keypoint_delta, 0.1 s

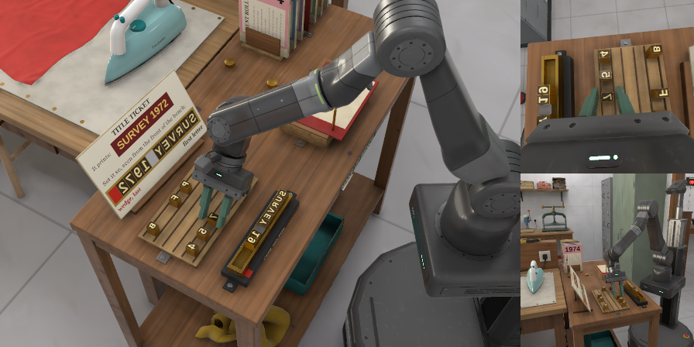R -106 1085 701, -26 85 -46, -87 0 49, 32. Base. Camera 1124, -1 80 60, 100 1 0

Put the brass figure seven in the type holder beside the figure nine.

R500500500484500509516500491 B500500500
